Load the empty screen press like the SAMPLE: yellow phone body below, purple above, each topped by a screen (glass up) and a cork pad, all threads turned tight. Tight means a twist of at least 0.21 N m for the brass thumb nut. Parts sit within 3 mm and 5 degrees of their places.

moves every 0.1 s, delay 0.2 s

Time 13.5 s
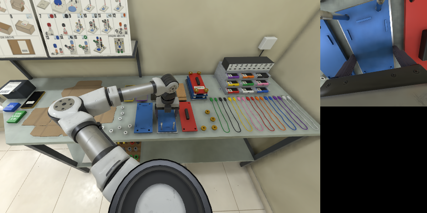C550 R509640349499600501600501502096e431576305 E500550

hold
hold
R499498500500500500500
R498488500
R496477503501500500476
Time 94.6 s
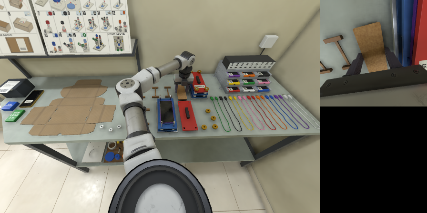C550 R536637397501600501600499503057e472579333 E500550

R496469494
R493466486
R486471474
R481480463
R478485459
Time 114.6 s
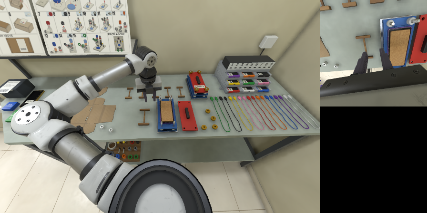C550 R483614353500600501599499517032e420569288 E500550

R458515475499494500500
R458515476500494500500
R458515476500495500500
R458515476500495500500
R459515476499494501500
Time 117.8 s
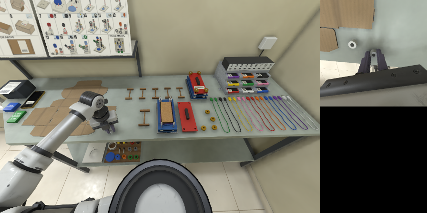C550 R436641326500600500593500536017e411586239 E500550

R528482500500504500500
R540483500500506499500
R546484500500507499500e500496524
R547483501500507500500
R548483501500507500500
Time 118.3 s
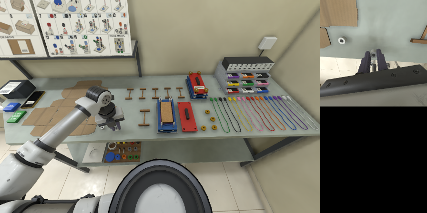C550 R450633326500600501595500530017e410582246 E500550

R548483501500508500500
R548484500500508499500
R547484500500507499500
R547483501500507499500
R547483501500507500500
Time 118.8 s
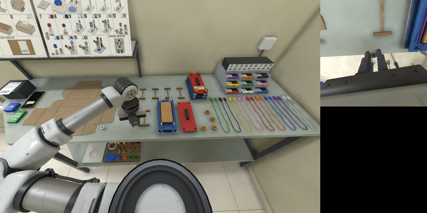C550 R476625326500600501599500516017e412577266 E500550

R545485501500507500500
R539488500500506500500
R527496500500504499500
R516503500500502499500
R507504500
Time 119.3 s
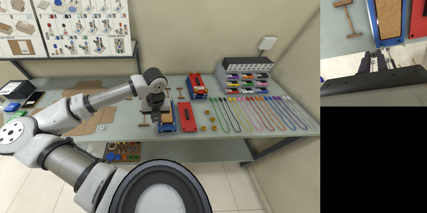C550 R499617326500600501600500504017e419570287 E500550

R502502500
hold
hold
R500501500
R500502500
R500504500
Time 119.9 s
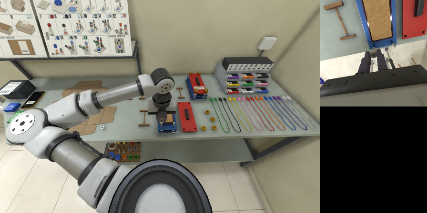C550 R502618326501600501600499503017e420571289 E500550

R500505500
R500505500
R500505500
hold
R500501500
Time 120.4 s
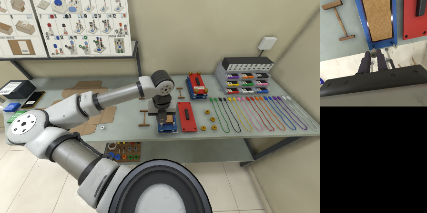C550 R502621326501600501600499503017e420572289 E500550

hold
hold
R500508500
R501515500
R501518500
R500517500
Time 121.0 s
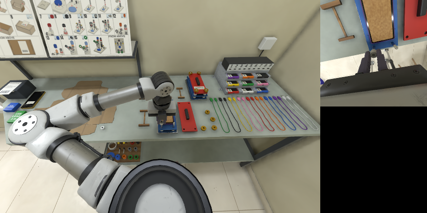C550 R502624326501600501600499503017e420574289 E500550

R500513500
R500508500
R500504500
R500501500500501500510
R500500500500501500508
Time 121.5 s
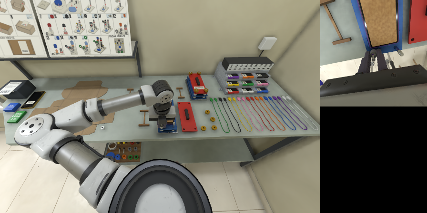C550 R502631326500600501600500503017e420577288 E500550

R500500500500500500500
hold
hold
hold
R500498500
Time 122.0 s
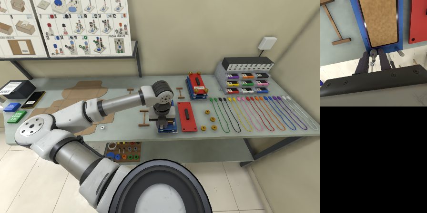C550 R502631326500600501600500503025e420577288 E500550

R500489500
R500478500
R498466501e502487501
R493461501500499500507
R476474501500497500500
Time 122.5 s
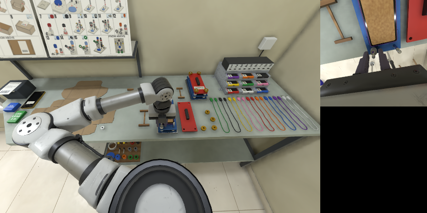C550 R502624326500600501600499503025e420573289 E500550

R459490502499495500500e484491461
R450500503499494500500e483489452
R449503503500494500500e486493452
R450505503500494500500e489505458
R450507503500493501500
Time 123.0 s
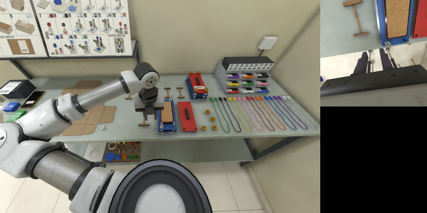C550 R484615328501600500599499510032e413568269 E500550

R451511503500493501500
R452515503500494500500
R453517503500494500500
R453518503500494501500
R453518503500494501500
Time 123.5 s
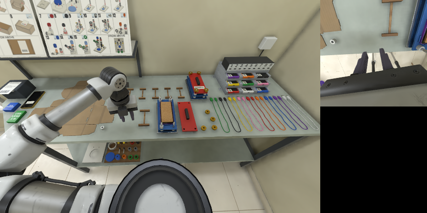C550 R457620329501600500598499522032e410574251 E500550

R454517503500494500500
R455517503500494500500
R458515502500494501500
R467512502500496501500
R477508502500497501500
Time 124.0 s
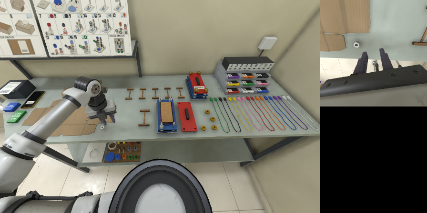C550 R432630331501600500594499533032e410578243 E500550

R488505501
hold
R500500500500500500500
hold
R500501500
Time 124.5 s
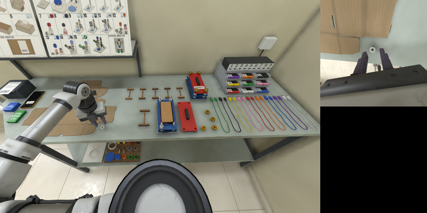C550 R423633331500600500593500537032e410579242 E500550

R499509499
R498518497
R498520498
R499517500
R500510500
hold
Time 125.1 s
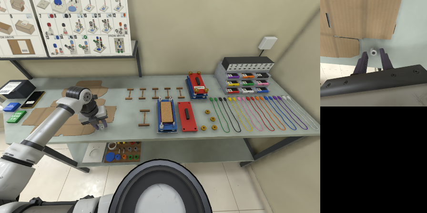C550 R423641331500600500593500537032e410583241 E500550

hold
R501499500500500500477
hold
hold
hold
hold
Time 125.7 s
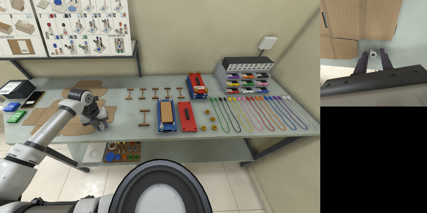C550 R423641331500600500593500537032e410583241 E500550

hold
hold
hold
R507492500500501500500
R516485499500502500500e500498502
R530483499500503500500e499496503
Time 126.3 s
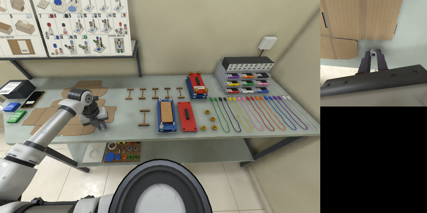C550 R424640331500600500593500536017e410582242 E500550

R543485498500504500500e499494509
R550485498500505500500
R551484498500506499500
R551485498500506499500
R551486498500506499500
